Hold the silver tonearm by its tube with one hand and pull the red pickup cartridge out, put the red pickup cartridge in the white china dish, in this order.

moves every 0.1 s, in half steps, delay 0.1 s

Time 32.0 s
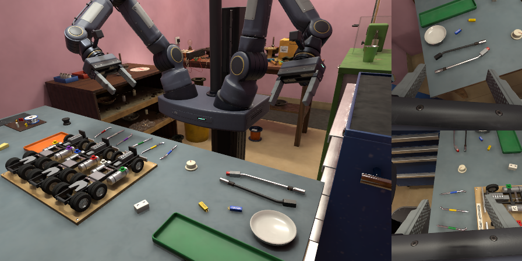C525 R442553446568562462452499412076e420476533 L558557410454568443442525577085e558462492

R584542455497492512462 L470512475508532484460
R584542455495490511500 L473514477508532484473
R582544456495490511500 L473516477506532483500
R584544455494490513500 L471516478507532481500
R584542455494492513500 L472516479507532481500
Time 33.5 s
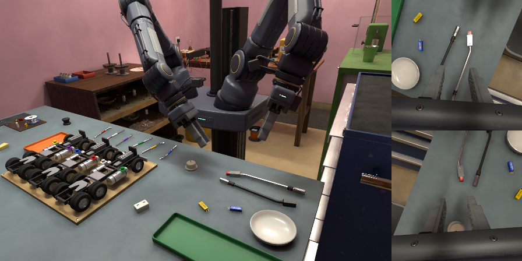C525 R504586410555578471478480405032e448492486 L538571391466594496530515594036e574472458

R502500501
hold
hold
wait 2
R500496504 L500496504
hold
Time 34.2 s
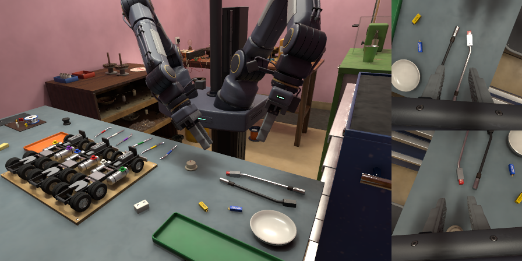C525 R505587410555578471479479405032e450493485 L537572391467594496531515594036e574473457

hold
hold
R502500501 L497520505505506503500
L497546507511512505500
R505502498 L498572510516518508500
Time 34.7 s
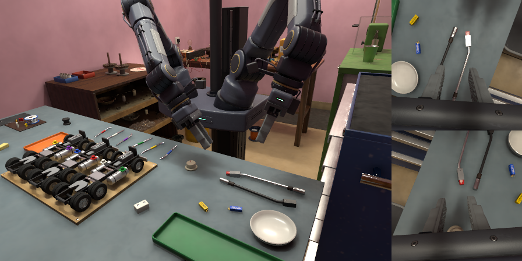C525 R506587410555578471479479405032e450493485 L537574392466594500534513593036e574474456

R507502499499498502500 L497584512518522508500e524560423
R508504497 L493590515520524509500e526572420
R508504497 L491590516520522509500
R507504499 L486576516513516506500
R506500501497500501500 L484560515505508503500
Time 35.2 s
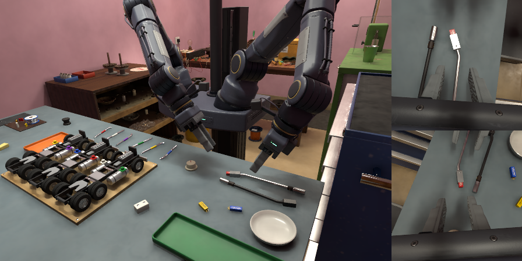C525 R507588408555579471480479404032e452494484 L536597394460589522550500587036e579489437

R506500501 L485540513
R506500501 L489524510500500500500
R504500500500498500500 L495512506
hold
hold
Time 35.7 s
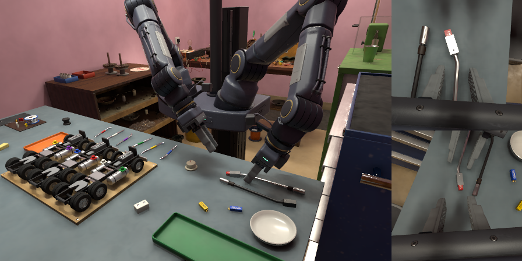C525 R509588408555579471480478404032e453495483 L533605396460588525552500585036e579496430

hold
L499500502500500500464
hold
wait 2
R498498504
hold
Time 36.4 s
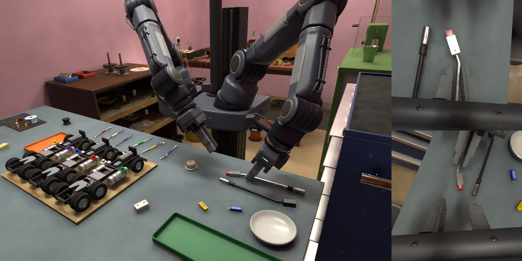C525 R509589408555579471480478404032e453495483 L533605396460588524552500585007e579496430

hold
L500500504
L500494504498500499500
L500480504494500499500
R499498502 L497468507486502502500
R499498502 L497464512477504503500
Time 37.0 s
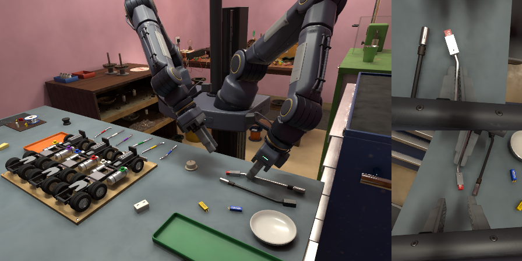C525 R509589408555579471480478404032e453495483 L533604397460589523552501585006e579494432

L495470515474504504500
R501500503 L495476515476504504500
L497486512483504503500
hold
hold
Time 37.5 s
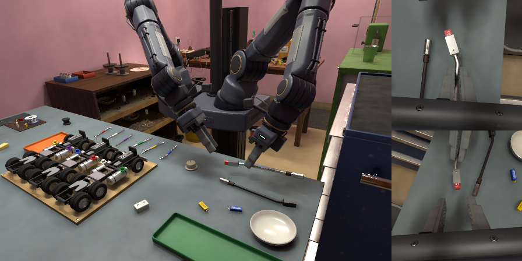C525 R509589408555579471480478404032e453495483 L532597399458591507555519582006e581486442

R499498502
hold
R505506498
R515524491498500499500
R523538489
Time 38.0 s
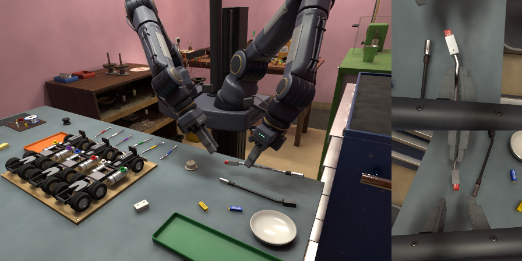C525 R510591407555578471480478404032e454497481 L532597399458591507555519581006e581485442

R526540488499500497500
R526534488
R519524491
R512514497
hold
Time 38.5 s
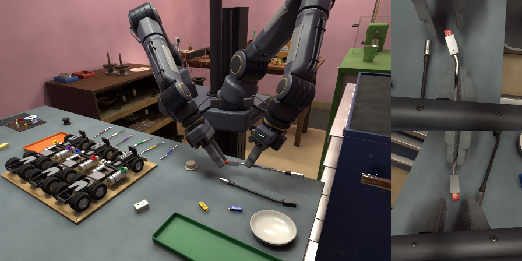C525 R516599403556578471480478404032e457504476 L532597399458591507555519581006e581485442

hold
hold
R499498502498500499468
hold
hold
hold
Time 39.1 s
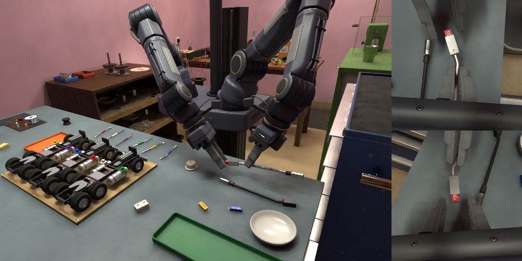C525 R516599403556577470480477405032e457504476 L532597399458591507555519581006e581485442

hold
hold
R496498505
R489498504
R482498505
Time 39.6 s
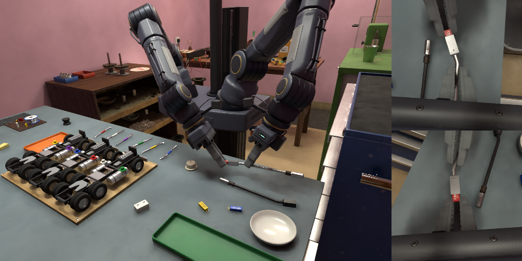C525 R516599404556577470480477405009e457504476 L532597399458590507555519581006e581485442

R472500507
R465500508
R462498511 L501496503
R465498510 L500500500504498500500
R472498507 L503508493514496498500
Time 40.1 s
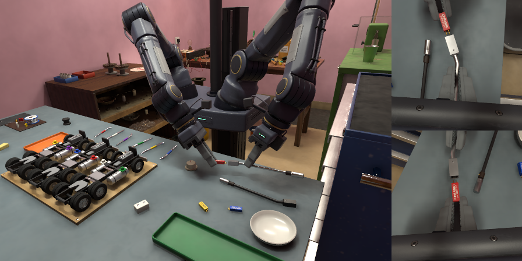C525 R508599405556577470480477405009e451503477 L532597399458591507555519581006e581485442

R484500506 L503520488522496495500
L504528486529496494500
L503528493526496496500
R499498502 L503526497
L502518501504498500500e507522485
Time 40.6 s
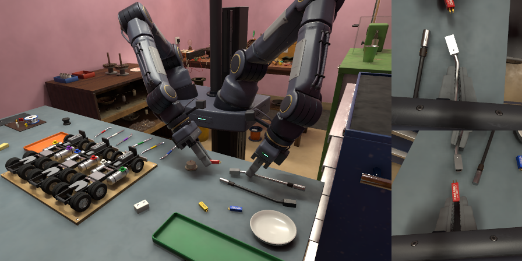C525 R505600406556577470480477405009e448503478 L533604396460589524552500585006e579493432

hold
L499500502
hold
hold
L499500502500500500527
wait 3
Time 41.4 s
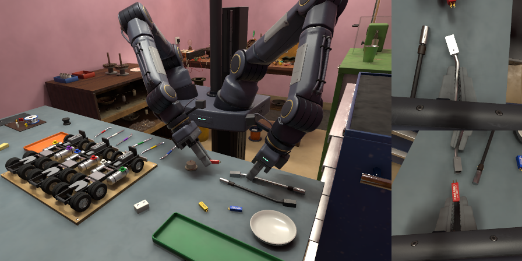C525 R505600406556577470480477405009e448503478 L533605396460588525552499586006e580496431

hold
L496502500
R500494500499502497500 L501490498
R504488495497508497500 L509470495497500501500
R507480490494514493500 L503442495492498507500
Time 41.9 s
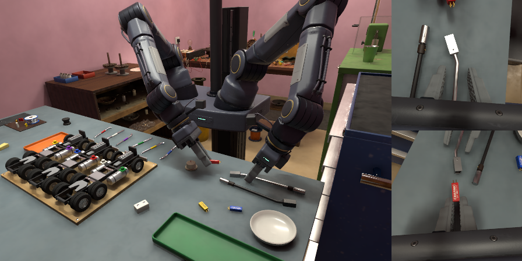C525 R505599405556577470480477405009e448503478 L533605396460588525552499586033e580496431

R512474488492518490500 L484418501486492516500
R509474486491518487500 L454416514483488523500
R508478488492516488500 L427430526481488527500
R505486494494512493500 L414462529483490523500
R503492497 L418496524487492518500
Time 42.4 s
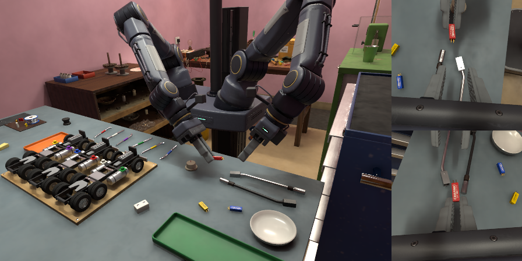C525 R507594402557570457464474410009e444503479 L526587398446584511545517588033e581485443

L436520515492494512500
L458526509
L478518505
R500498504 L492508503499500502500
hold
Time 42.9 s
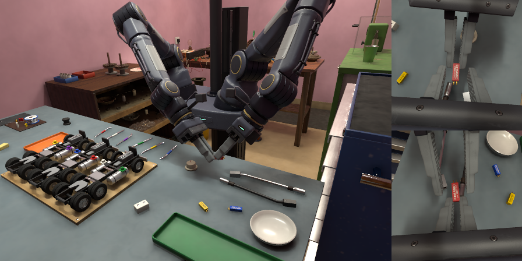C525 R508593401557569455462474411009e444503480 L511590401439579504539526589033e581487441

hold
hold
L500498504500500500468
hold
L499498502
hold
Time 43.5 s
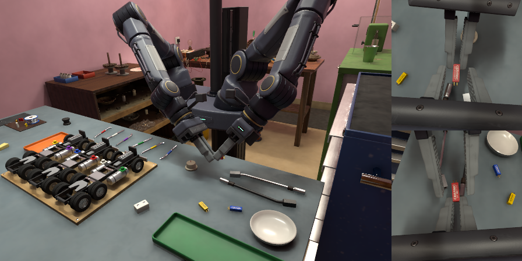C525 R508593401557569455462473411009e444503480 L511591401438579503538526589027e581487441

hold
hold
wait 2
R499498502500498500523
hold
R499498502500500500500
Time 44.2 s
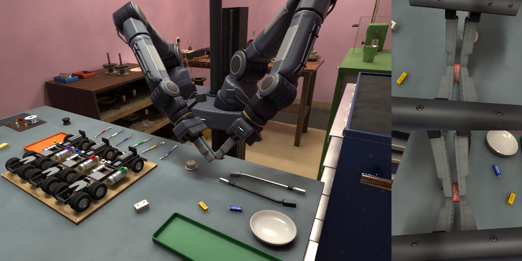C525 R508593401557569455462474411009e444503480 L511591401438579503538526589009e581487440

hold
R500498504
hold
R495492506 L512496497e509504500
R485482513 L534494485e515506505
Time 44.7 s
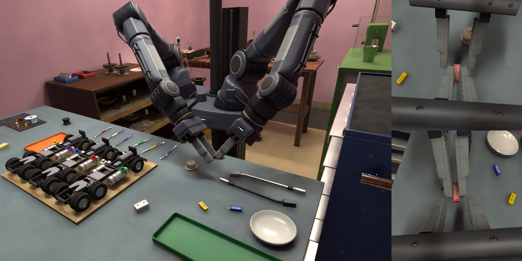C525 R508593401557569455462474411032e444503480 L511591401438579503538526588009e581487440

R477474522499502502500 L552494460503498499500e517512497
R471470530501504507500 L557496434509494500500
R468472536504506515500 L555498413514492502500
R471478539506508520500 L549502404517490501500
R472484542504510524500 L542504400517490501500
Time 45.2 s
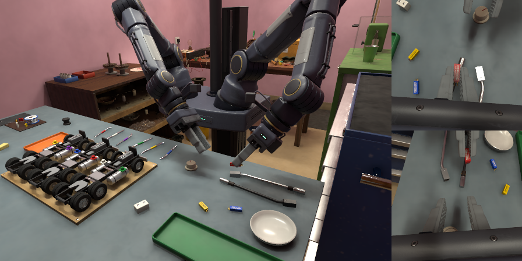C525 R502588407552572454461473412032e444494486 L523590387438578506535521591009e585492437

R473488545504512524500 L538504399517488501500
R475490546504512524500 L537504396516488503500
R477494545504512524500 L536504398514490502500
R480496539505510522500 L532504407514490502500
R482496534503508517500 L528502420513492501500
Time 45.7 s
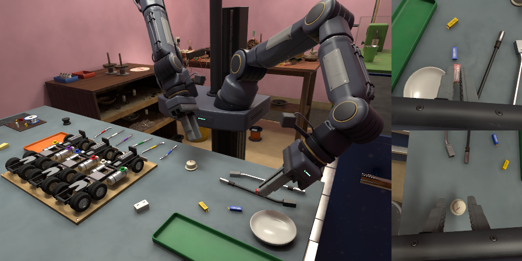C525 R495585418531583453458468415032e461479497 L534591360435575513526506596009e581510422

R487496523501506512500 L517502448507494499500
L506498478
L502496496500498500500
hold
hold
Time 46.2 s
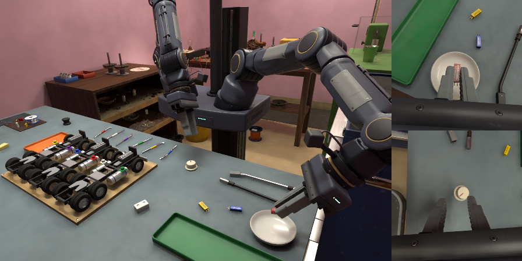C525 R493584422522586454458465416032e470476502 L538592348435574515522500597009e576524414

L499498502
L498500504
L492516503
L488532503
L487544505
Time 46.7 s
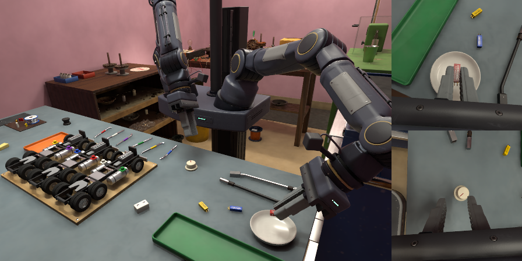C525 R493584422522586454458465416032e470476502 L537595348434574515522500598009e576524414

L491542505
L496532505
L499520502
L501510503
hold
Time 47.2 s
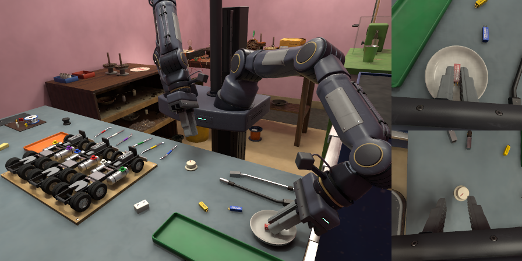C525 R493584422522586454458465416032e470476502 L535604349434574515522500598009e575530412

hold
L501498503500500500515
hold
hold
hold
hold
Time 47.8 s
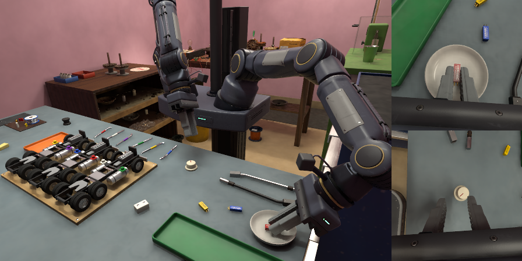C525 R493584422522586454458465416032e470476502 L535604349434574515522500598016e575530413

hold
L504488502
L512468499
L523440497
L535418496
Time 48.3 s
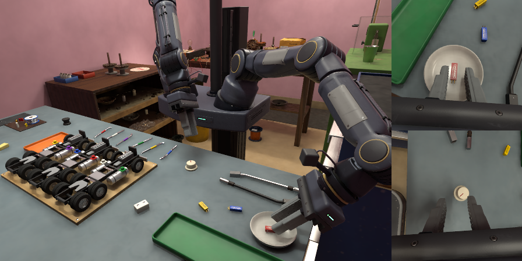C525 R493584422522586454458465416032e470476502 L537600348434574515522500598024e575529413

L540410494
L535418496
L521444498
L509472500
L501492503
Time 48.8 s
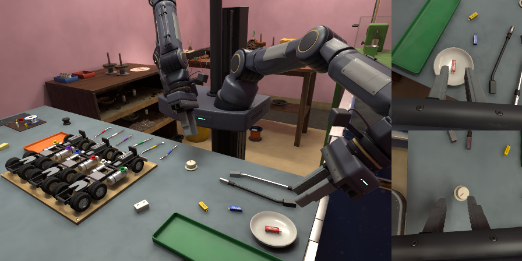C525 R493584422522586454458465416032e470476502 L545581346434574515522500598024e576523415

hold
hold
hold
hold
hold
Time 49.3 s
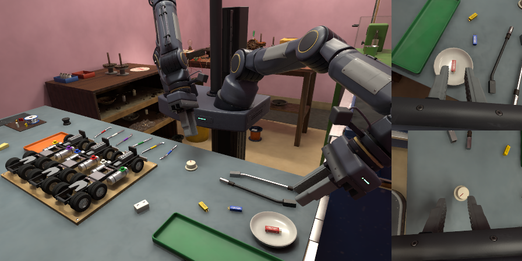C525 R493584422522586454458465416032e470476502 L545581346434574515522500598024e576523415

hold
hold
hold
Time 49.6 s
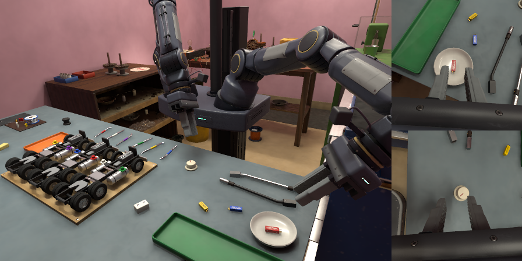C525 R493584422522586454458465416032e470476502 L545581346434574515522500598024e576523415

hold
hold
hold
hold
hold
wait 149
done
